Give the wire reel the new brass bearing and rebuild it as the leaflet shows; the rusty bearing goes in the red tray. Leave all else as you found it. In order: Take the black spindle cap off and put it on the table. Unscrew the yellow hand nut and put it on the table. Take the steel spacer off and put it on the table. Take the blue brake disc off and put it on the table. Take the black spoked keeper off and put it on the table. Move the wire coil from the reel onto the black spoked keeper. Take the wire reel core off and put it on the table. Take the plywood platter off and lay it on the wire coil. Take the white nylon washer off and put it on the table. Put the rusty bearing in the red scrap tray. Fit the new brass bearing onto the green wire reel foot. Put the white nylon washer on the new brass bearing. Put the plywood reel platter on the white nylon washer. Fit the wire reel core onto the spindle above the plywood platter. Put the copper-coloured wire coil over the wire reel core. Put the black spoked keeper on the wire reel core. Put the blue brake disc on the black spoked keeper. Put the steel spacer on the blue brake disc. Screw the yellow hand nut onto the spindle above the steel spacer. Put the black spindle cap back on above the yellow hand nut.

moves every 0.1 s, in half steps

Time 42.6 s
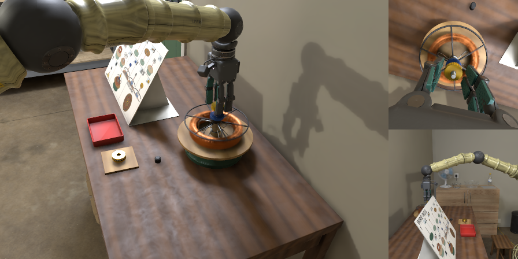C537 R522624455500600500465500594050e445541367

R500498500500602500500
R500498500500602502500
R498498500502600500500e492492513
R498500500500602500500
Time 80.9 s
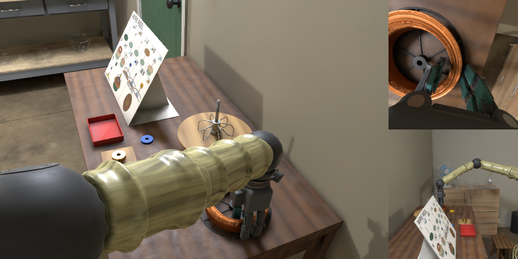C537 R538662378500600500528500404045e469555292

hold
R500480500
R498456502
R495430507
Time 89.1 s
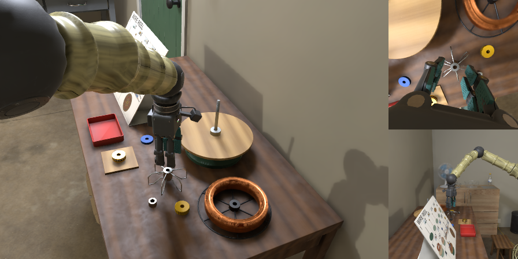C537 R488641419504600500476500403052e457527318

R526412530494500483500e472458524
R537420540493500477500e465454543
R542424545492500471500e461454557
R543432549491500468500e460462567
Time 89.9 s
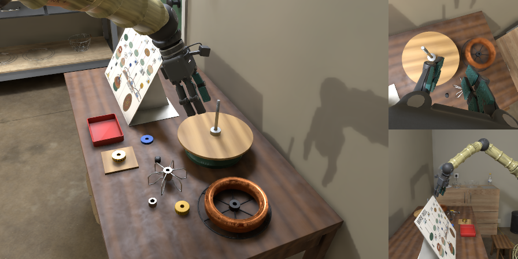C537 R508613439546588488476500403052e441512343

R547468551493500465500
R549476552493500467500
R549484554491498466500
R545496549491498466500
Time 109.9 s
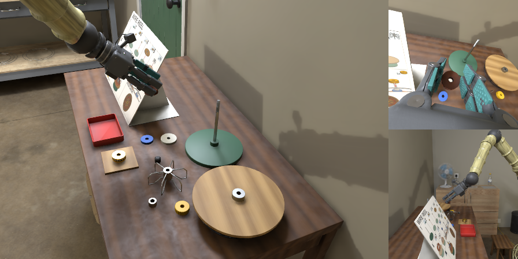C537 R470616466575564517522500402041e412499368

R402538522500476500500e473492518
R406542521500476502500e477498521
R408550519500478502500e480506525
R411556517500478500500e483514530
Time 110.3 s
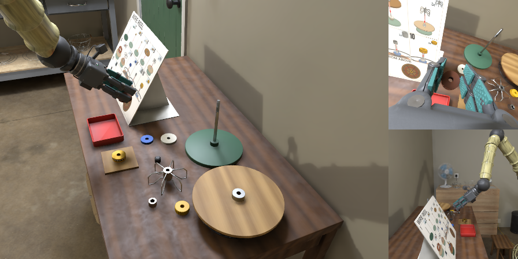C537 R449627470571564530539500408041e406499373

R416564518500478500500e489522535
R425570517500482502500e496532540
R442580512500486502500e504544543
R460582508500490500500e510550542
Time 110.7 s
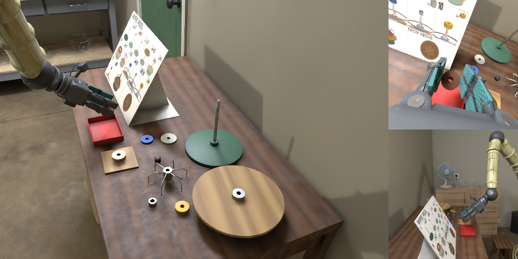C537 R434643473566564538550500414041e405506382

R479564503500494500500
R492540501
R498518500
hold
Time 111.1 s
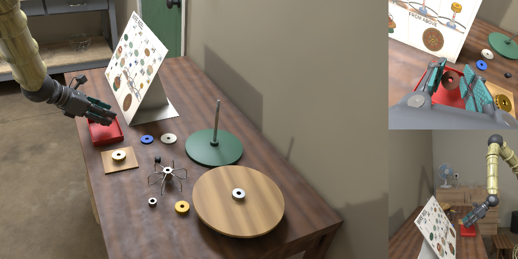C537 R432651473566564539552500414041e406512387

R500500498
hold
hold
hold
R500512500
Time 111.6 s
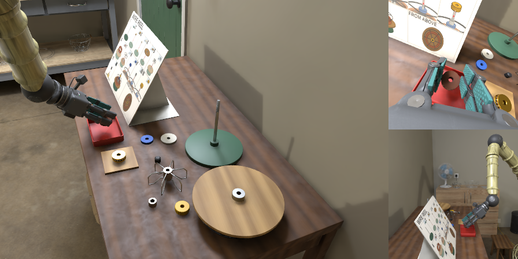C537 R432651473565565539552500414041e406512387

R500526500
R500534500
R500534500
R498526500e513522508
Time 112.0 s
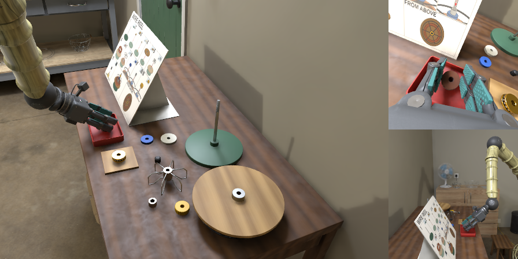C537 R433658473565565539552500414041e407517390

R498516500500498500511e512516504
R500506500
hold
hold
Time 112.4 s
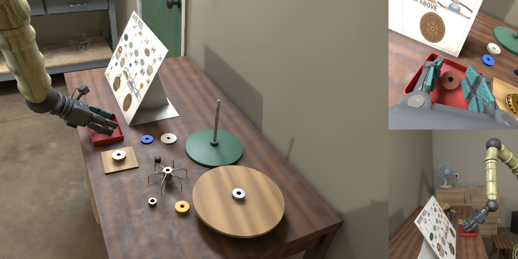C537 R432660473565565540552500415052e409519391

hold
hold
R500482500
R503464496500502500506
R510450475500506500500
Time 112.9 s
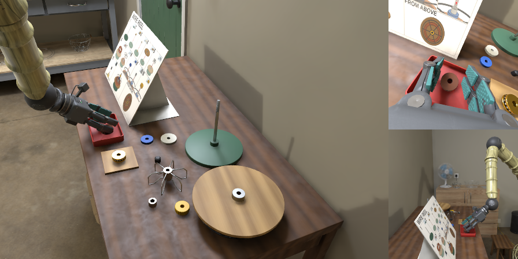C537 R433656473565564539552500414054e408516389

R521450451500510500500e504454456
R533462430500514500500e515460452
R539478417500518500500e519470456
R541490413500520500500e520478460
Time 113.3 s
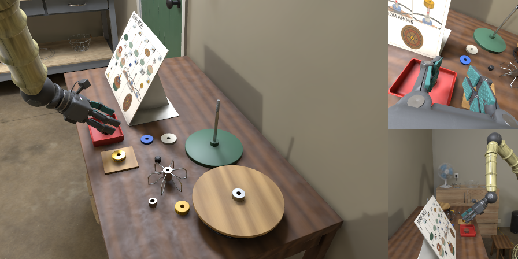C537 R439648459569564533543500410058e410507379

R543496411500520500500e522484463
R541506415500518500500e523492469
R535512424498516500500e522500477
R521518453498512500500
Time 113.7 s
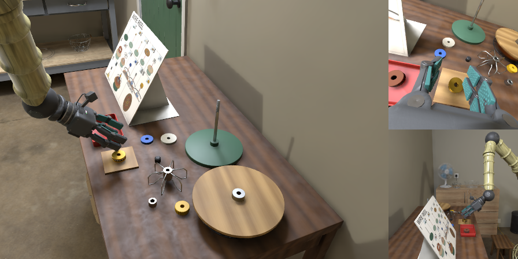C537 R448649440572565524531500405058e416505372

R509520479
R501514494
R500506500
hold
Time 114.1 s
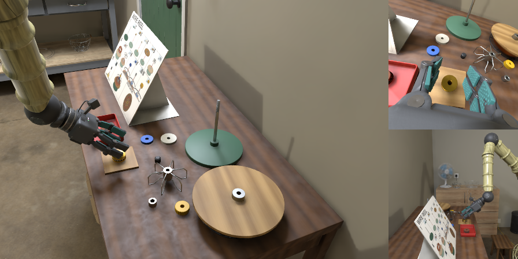C537 R449652438573565522528500404058e417507372

hold
hold
R500514498
R501528496
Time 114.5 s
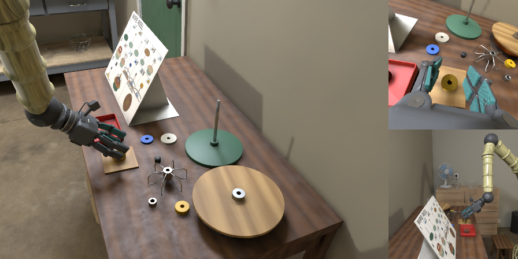C537 R449654437573565522528500404058e417508373

R501530496
R500522498
R498510500
hold
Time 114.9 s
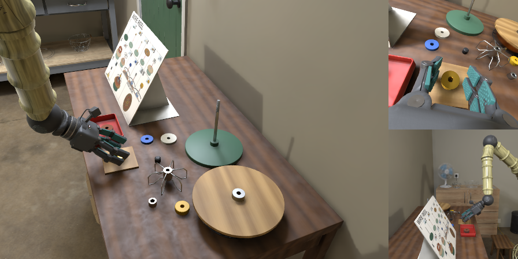C537 R449658437573565522528500404058e419511375

R500500500
R500500500500500500474
hold
hold
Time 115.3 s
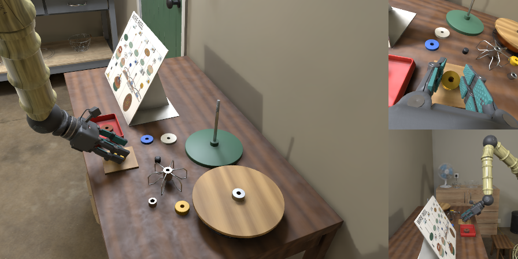C537 R449658437573565522528500404041e419512376

hold
hold
hold
R500480500e500488488
R502458500e494470475
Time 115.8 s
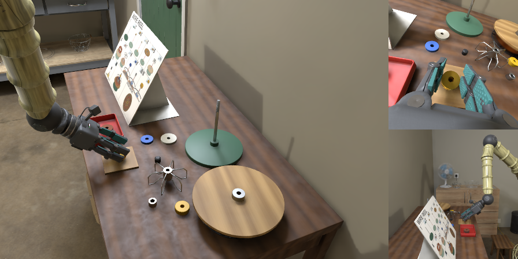C537 R450655437573565522528500404041e419510374

R512432502500502500500e483452463
R522412503500506500500e476442456
R535408507500508500500e478444454
R549414511500510500500e484456457
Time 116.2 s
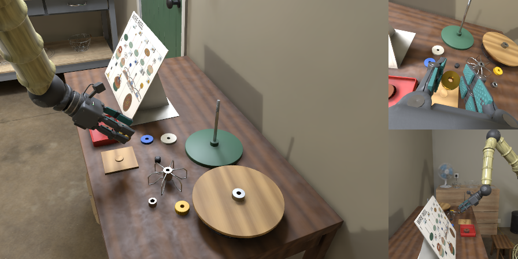C537 R456637438574565518524500403041e415499365

R563422513500512500500e489468464
R571428514500512498500e494478471
R575432515500514498500e501488478
R577440515500516500500e509496483
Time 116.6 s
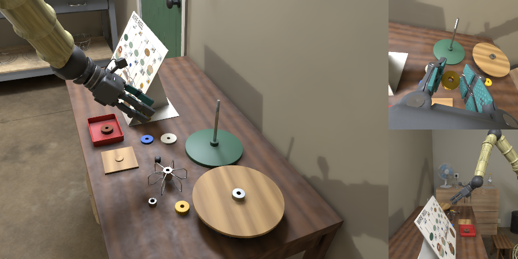C537 R472621442576565510514500401041e414494358

R583444516500514500500e514504490
R584450516500514498500e517510496
R586454519500516498500e522518503
R588458519500518498500e525526508
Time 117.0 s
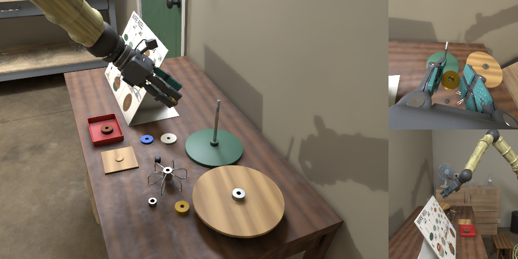C537 R491611446576565501501500400041e418496357

R590464517500518498500e527530510
R592466518500516498500
R594470518500516498500
R592476520500518498500e530550527
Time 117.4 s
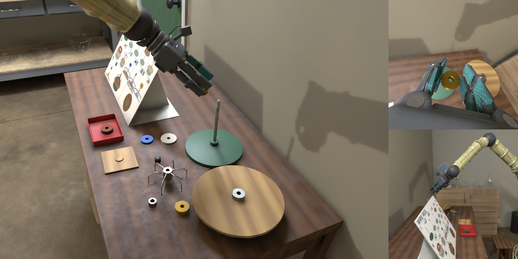C537 R512604450576565490488500401041e424504361

R592484520500518498500e534560529
R588494519500516498500
R565508514500510498500
R535520509501506496500
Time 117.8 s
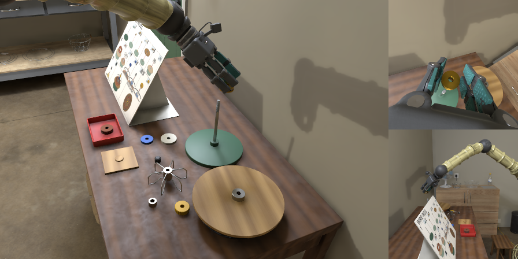C537 R529605453574565482477499403041e431518367

R514518504
R502512502500500498500
R498510500
R498508500
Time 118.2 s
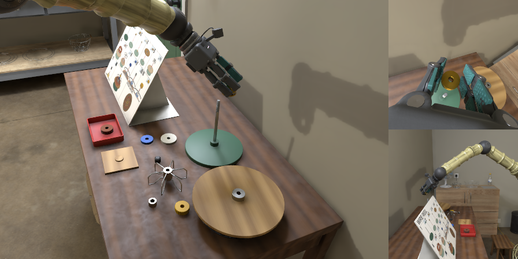C537 R530607454575564482476500403041e432521370

hold
hold
hold
R498500500
hold
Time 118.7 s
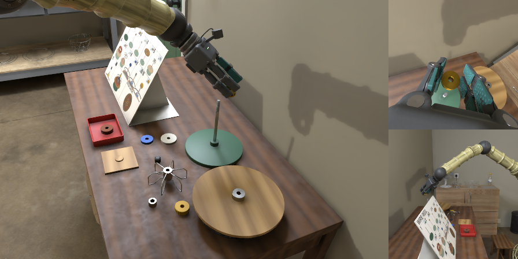C537 R530608454575564482476500403041e432521370

hold
hold
R488504502
R475512506
R468518509
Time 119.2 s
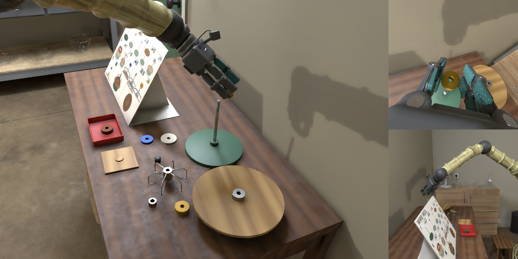C537 R527610454575564482476500403041e431520371

R469522507e495502505
R479524503
R494520501
R500514502
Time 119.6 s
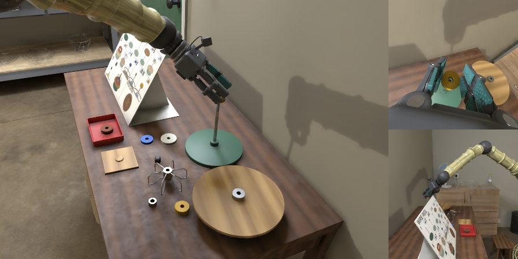C537 R523614455575564482476500403041e430521372

R500510502
R498504500
hold
hold
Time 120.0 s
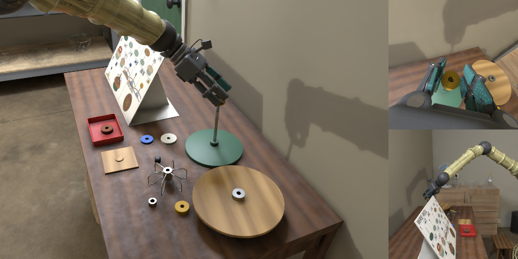C537 R523616455575564482476500403041e430522372

hold
hold
R500514500
R500532500
R500554500
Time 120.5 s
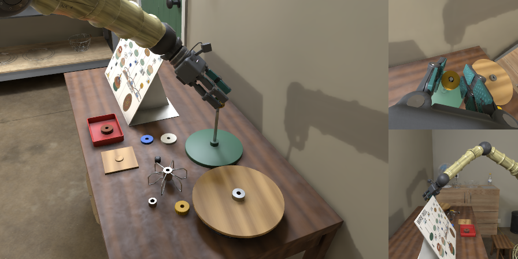C537 R523620455575564482476500403041e430524374

R498566500e512534516
R498574500
R500574500
R498574502
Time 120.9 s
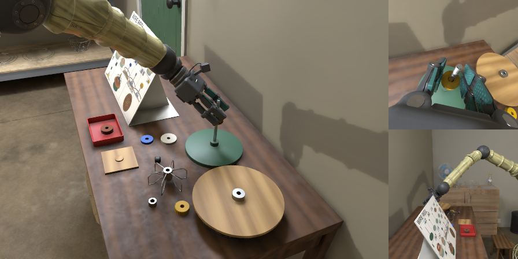C537 R523636455575564482476500403041e432532378

R498572502e510542516
R498564502
R498552500
R498534500
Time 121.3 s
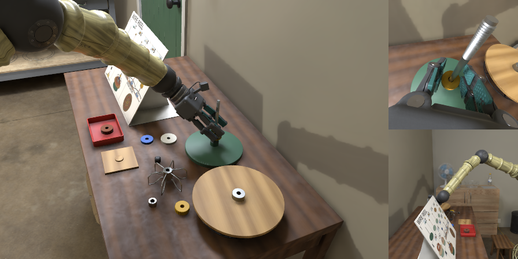C537 R523650455575564482476500403041e434540382

R498518500500500500517
R498506500
hold
R500500500
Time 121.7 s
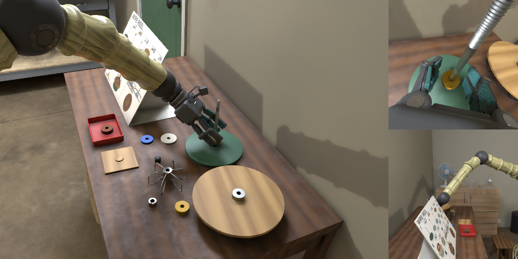C537 R523653455575564482476500403058e434542383

hold
hold
hold
R498478500
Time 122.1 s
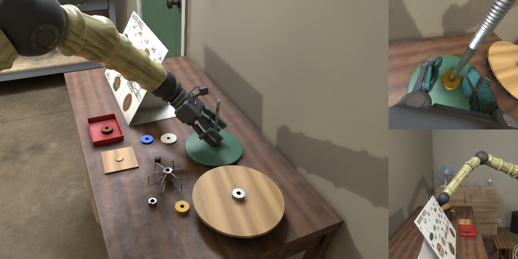C537 R523652455574564482476500403058e434542383

R498454500e500472484
R500428500
R500416500
R500410502
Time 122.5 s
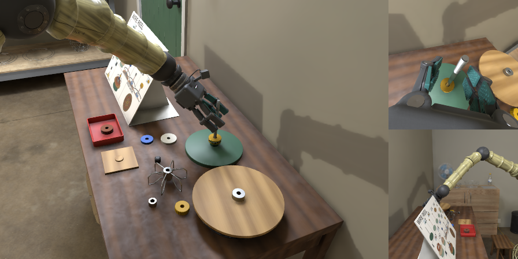C537 R523636455575564482476500403058e433534379

R496412501500500500512e492452473
R479426505500496500500
R458448508500492500500
R431486518500486500500
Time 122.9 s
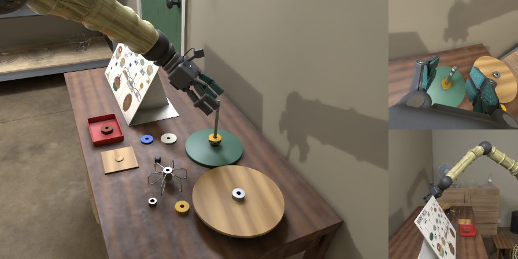C537 R516622457575564486481500402070e429522374

R412522523500482500500e471470508
R407548525500482500500e473486516
R414560524500484502500e474496524
R422570521500484502500e477506531
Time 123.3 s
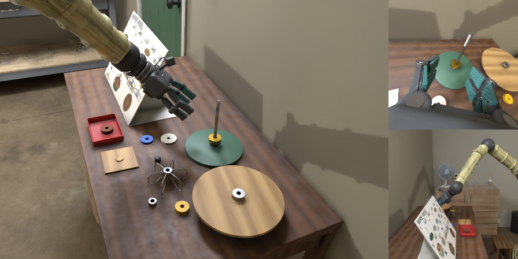C537 R497633462577564496495500400070e422518377

R429576518500486500500e481518536
R446586512500490500500e491532537
R464586509500492502500e497542536
R481568505e502538527
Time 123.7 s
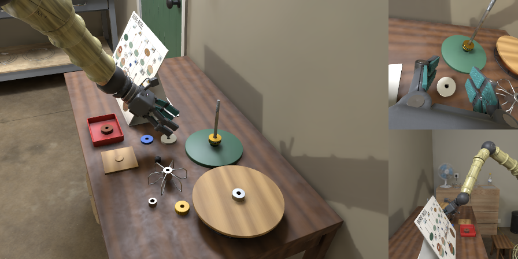C537 R486652464576564502502500400070e419524385

R492544503e504528517
R498518500
hold
hold
hold
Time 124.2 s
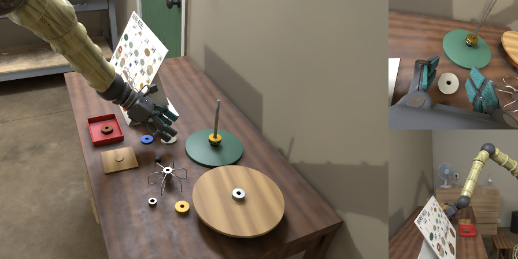C537 R486656464576565502502500400070e420528388

hold
R500512500
R500524500
R500526500
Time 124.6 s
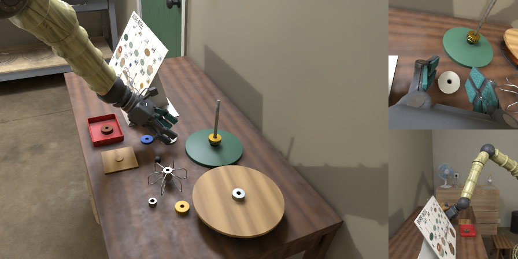C537 R486659464576565502502500400070e420529389

R500520500
hold
R498502500
hold
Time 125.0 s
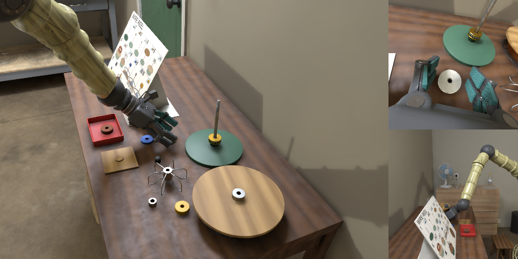C537 R486661464576565502502500400070e420531390

R498500500500500500474
hold
hold
R500500500
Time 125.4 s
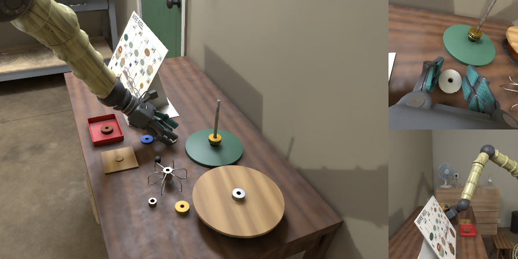C537 R486661464576565502502500400053e420531390

hold
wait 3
R500478500e501488492
R502454500e499470482
R507424497e496454471
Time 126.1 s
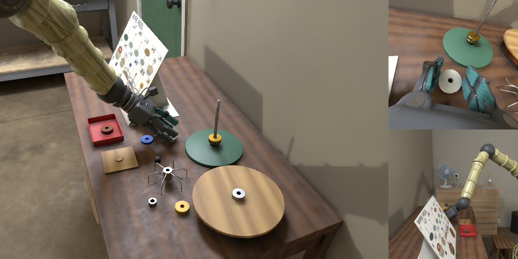C537 R486656464576565502502500400053e420528388

R513402496500502500500e496442461
R521394493500504500500e498444457
R531398493500506500500e502452458
R544404490500508500500e506462460
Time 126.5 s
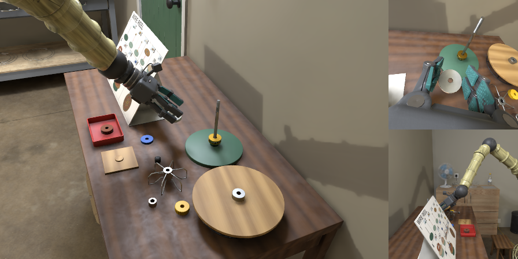C537 R490635463576565500500500400053e420516379

R552408488500510500500e509470463
R563414483500510500500e515482464
R571422482500512498500e519492470
R580432479500514498500e522502477
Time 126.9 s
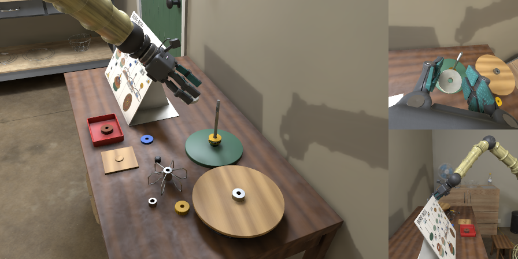C537 R504616460576565494492500400053e423512371

R586442478498514500500e525512483
R592454477498514500500e530524488
R592468477500514498500e531532494
R576490481500512498500e526534502
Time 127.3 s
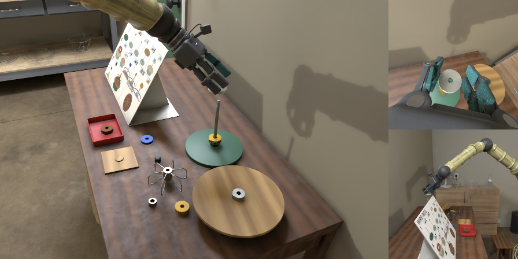C537 R524605455574565485481500402053e430517368

R553504486500510498500e519532505
R525512494
R506512499
R498510500
